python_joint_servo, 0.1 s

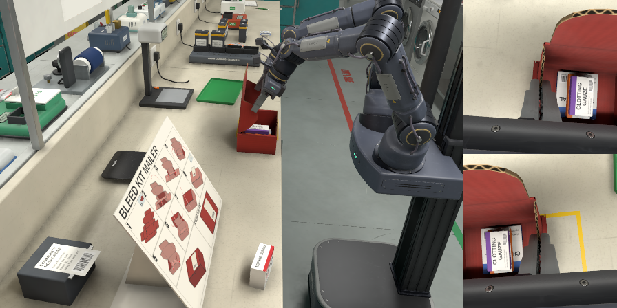R joints -71 52 -77 101 43 40 -18, 537 -100 167, 48 -1 -88, -1 -100 0, 2. L joints 3 31 36 100 -64 53 61, 536 94 168, 48 0 -88, 0 -100 0, 2. Torso joints 531. Base. Camera 494 1404 744, 8 -86 -50, -99 -11 3
right.servo_j([-1.232, 0.915, -1.346, 1.754, 0.745, 0.700, -0.322])
right.gripper.move(0.002)
left.servo_j([0.060, 0.539, 0.627, 1.749, -1.118, 0.930, 1.065])
left.gripper.move(0.002)
torso.move(0.531)
base.move(0.000, 0.000, 0.000)

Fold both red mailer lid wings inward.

right.servo_j([-1.311, 0.906, -1.341, 1.884, 0.812, 0.506, -0.307])
right.gripper.move(0.000)
left.servo_j([-0.012, 0.503, 0.555, 1.869, -1.288, 0.856, 1.341])
left.gripper.move(0.000)
